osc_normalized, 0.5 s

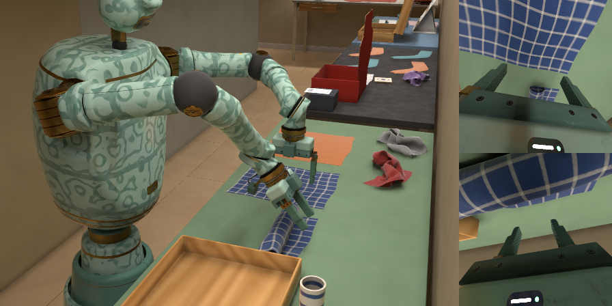R 589 -5 869, 63 0 -78, -1 100 0, 61. L 500 202 882, 0 0 -100, 100 -3 0, 110. Base. Camera 807 -1144 1512, -32 87 -38, 94 35 0

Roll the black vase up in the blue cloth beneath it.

[-0.276, 0.000, 0.069, 0.002, 0.510, -0.009, -0.11, 0.000, 0.000, 0.000, 0.000, 0.000, 0.000, -1.00, 0.000, 0.000, 0.000]
